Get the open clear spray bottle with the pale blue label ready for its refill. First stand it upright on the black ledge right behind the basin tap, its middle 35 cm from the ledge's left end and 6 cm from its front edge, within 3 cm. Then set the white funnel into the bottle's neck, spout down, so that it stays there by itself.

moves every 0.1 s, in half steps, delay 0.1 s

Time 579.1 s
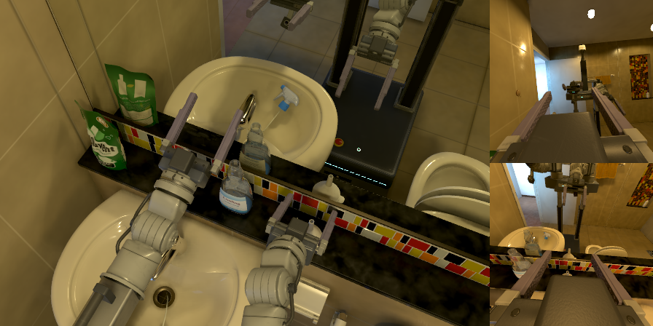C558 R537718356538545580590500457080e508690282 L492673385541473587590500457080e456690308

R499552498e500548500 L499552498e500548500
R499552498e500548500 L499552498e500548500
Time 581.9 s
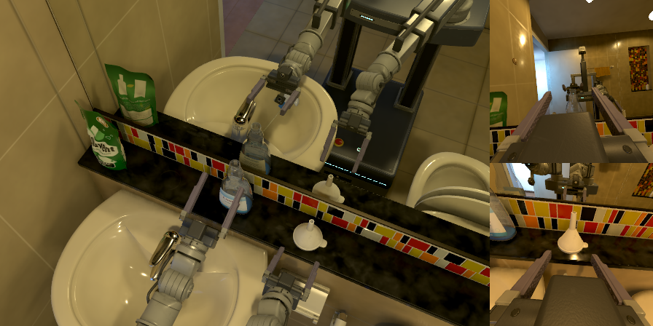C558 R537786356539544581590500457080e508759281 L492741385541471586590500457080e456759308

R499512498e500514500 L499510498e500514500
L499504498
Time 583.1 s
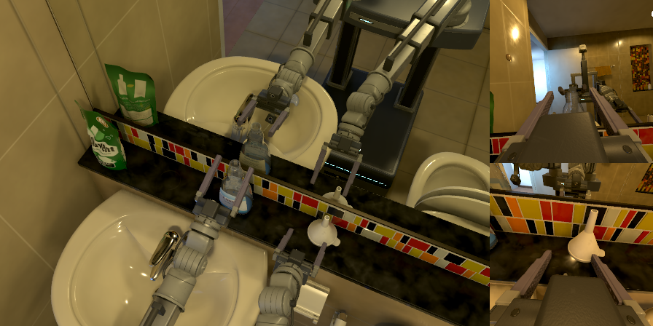C558 R543791371539547579590499457080e514761297 L499743401541471586590500457072e463761324

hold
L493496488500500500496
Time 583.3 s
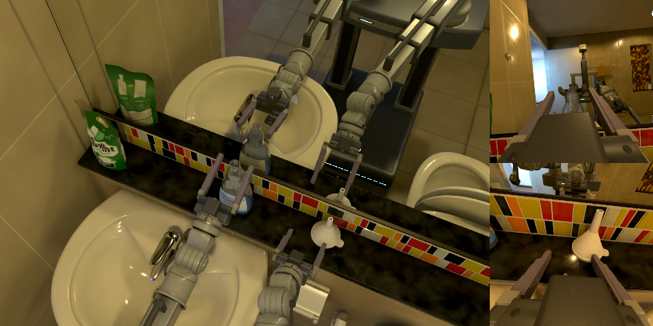C558 R543791371539548579590499457080e514761297 L499743399541471586590500457068e462761322

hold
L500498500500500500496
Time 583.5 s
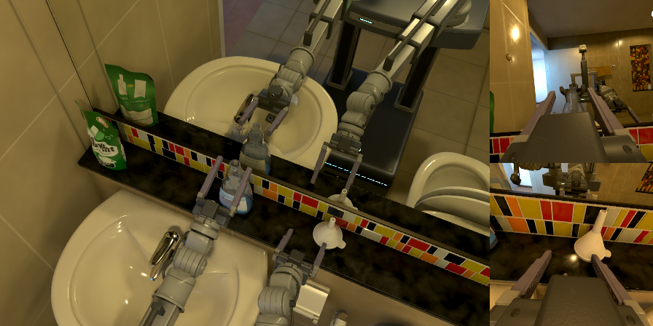C558 R543791371539547579590499457080e514761297 L498743399541471586590500457064e462761322

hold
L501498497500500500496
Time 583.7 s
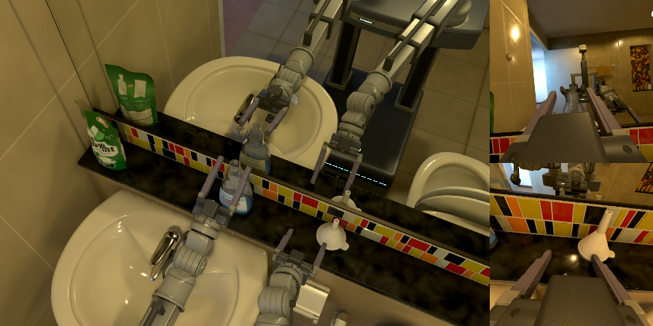C558 R543791371538547579590499457080e514761297 L498743399541471586590500457060e462761322

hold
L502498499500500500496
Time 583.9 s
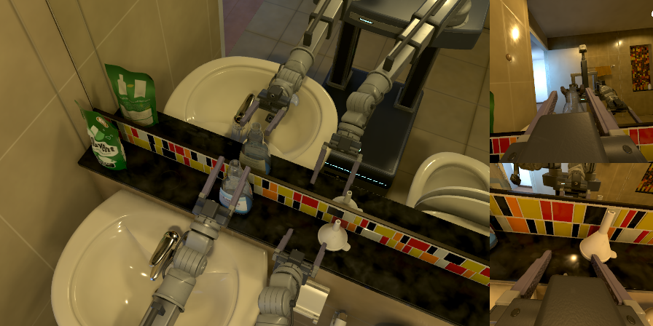C558 R543791371538547579590499457080e514761297 L499743399541471586590500457056e462761322

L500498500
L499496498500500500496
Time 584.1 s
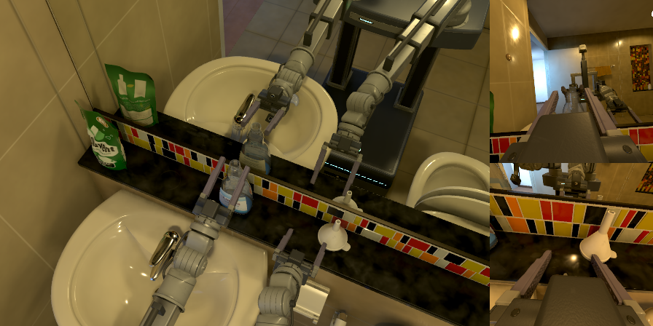C558 R543791371538547579590499457080e514761297 L499743399541471586590500457052e462761322

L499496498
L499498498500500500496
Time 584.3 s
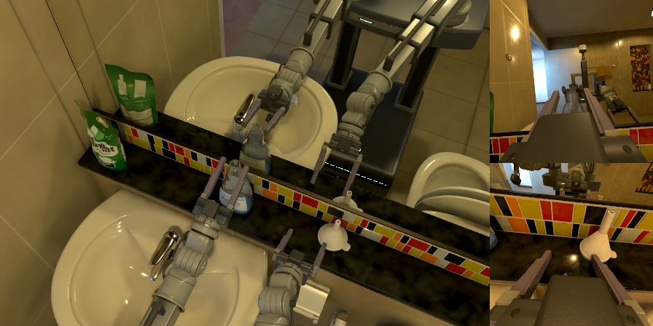C558 R543791371538547579590499457080e514761297 L499743399541471586590500457048e462761322

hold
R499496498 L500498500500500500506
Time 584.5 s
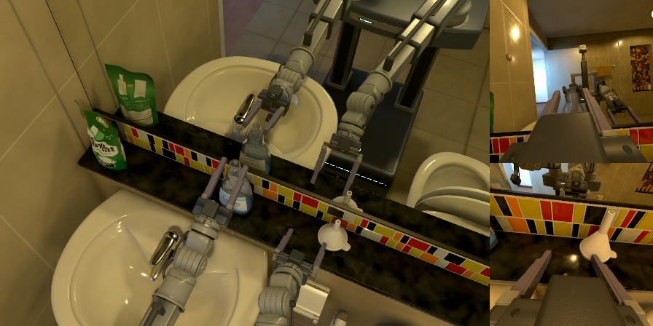C558 R544791371538547579590499457080e514761297 L499743399541471586590500457044e462761322

R497494492502500499500 L504498505
R499492485 L506498511500500500496
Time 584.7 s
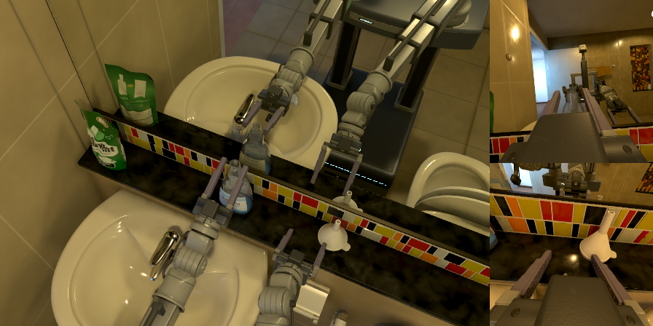C558 R543790371539547579590499457080e514761296 L499743399541471586590500457049e463761323

R510490475504500500500 L509498512501500502496
R526490467 L507500512
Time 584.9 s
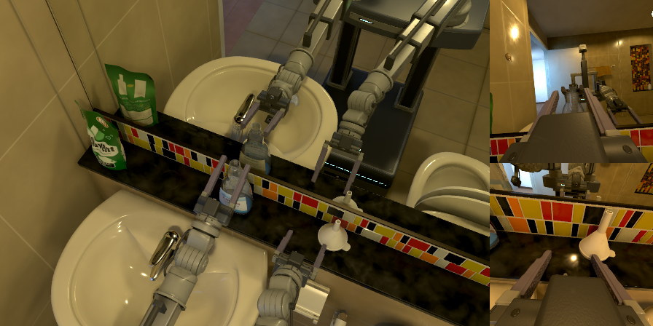C558 R544790369539546580590500457080e514761294 L500743401541471586590500457050e463761324

R543494465
R551496471 L501498502500500500496
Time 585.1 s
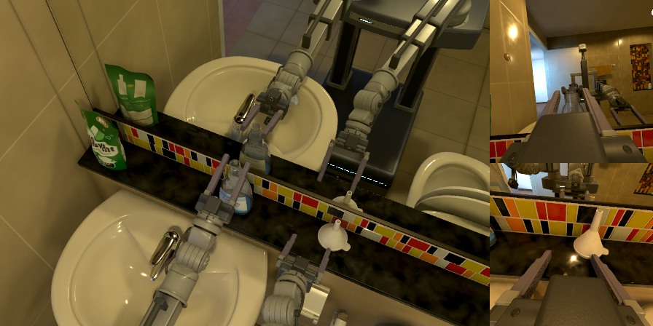C558 R548789365538545580590500457080e517761291 L500743402541472586590500457044e464761325

R547496476
R534496483
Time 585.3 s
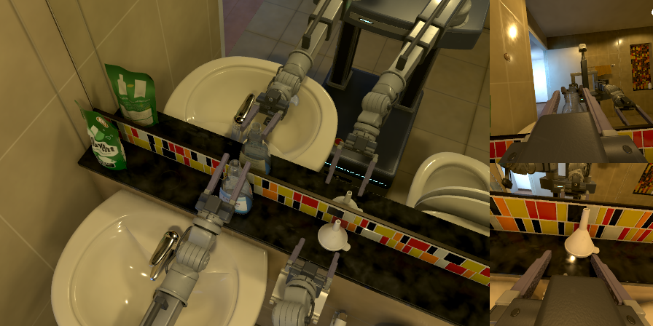C558 R553789363538545581590500457080e522761288 L500743402541472586590500457045e464761325

R517498489
R507498495500500500500 L499498498500500500496
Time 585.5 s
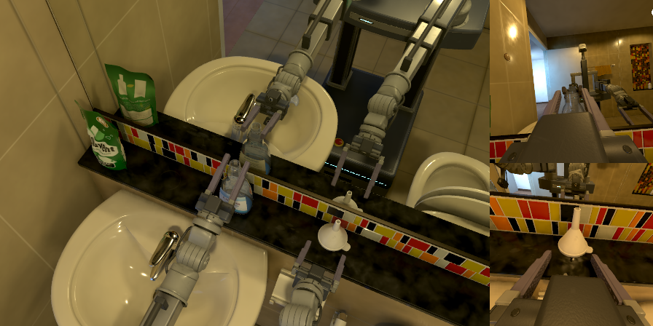C558 R555789362538545581590500457080e523761288 L500743402541472586590500457040e464761325

hold
L499498498500500500496
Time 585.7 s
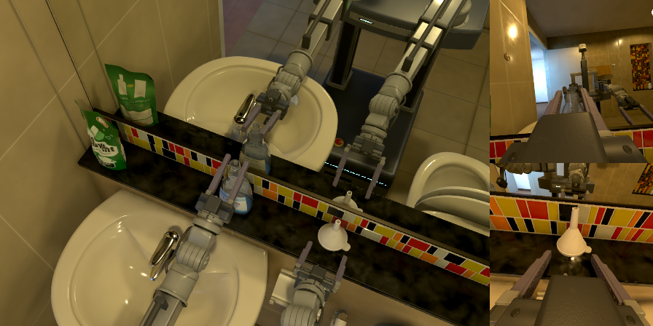C558 R555789362538545581590500457080e524761287 L500743402541472586590500457037e464761325

hold
L500498500500500500496
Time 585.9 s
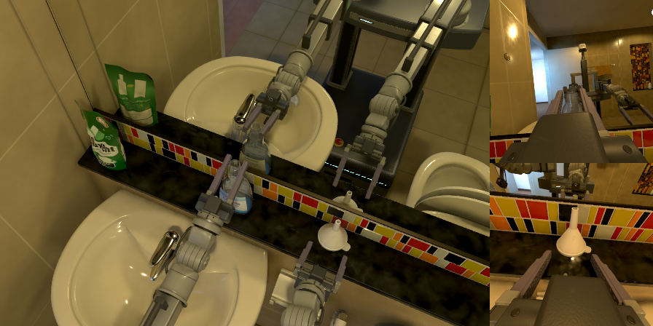C558 R555789362538545581590500457080e524761287 L500743402541472586590500457033e464761325

hold
L499498498500500500496
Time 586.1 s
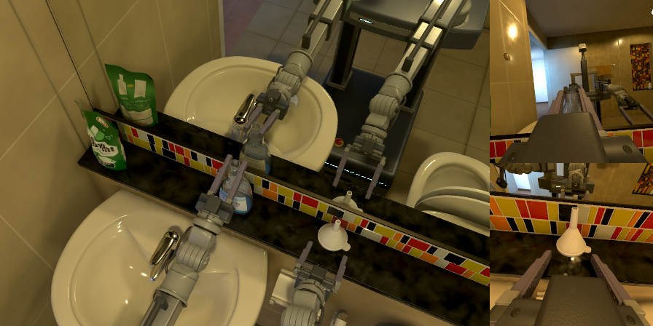C558 R555789362538545580590500457080e524761287 L500743402542472586590500457029e464761325

L499496498
L499496498500500500496
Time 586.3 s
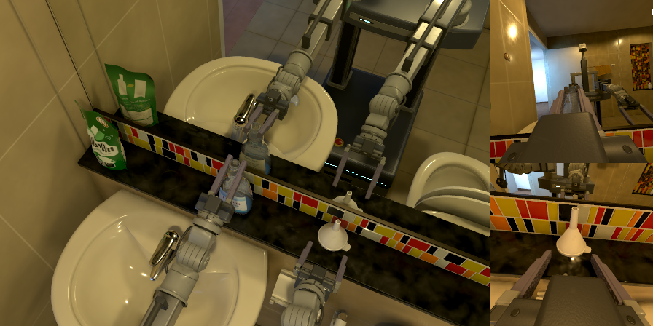C558 R555789362538545580590500457080e524761287 L500743402541472586590500457026e464761325

hold
hold
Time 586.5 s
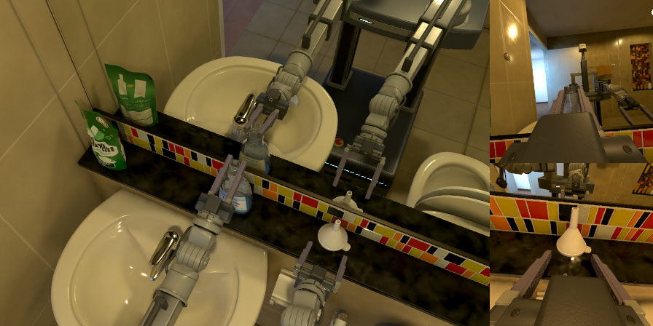C558 R555789362538545580590500457080e524761287 L500743402541472586590500457025e464761325

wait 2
R503498509
R509500520
R517502534498500501500
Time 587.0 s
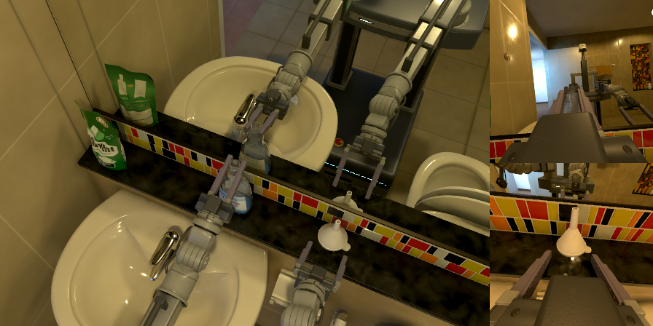C558 R555789363538545580590500457080e524761289 L500743402541472586590500457025e464761325

R522504543
R521504546496500501500
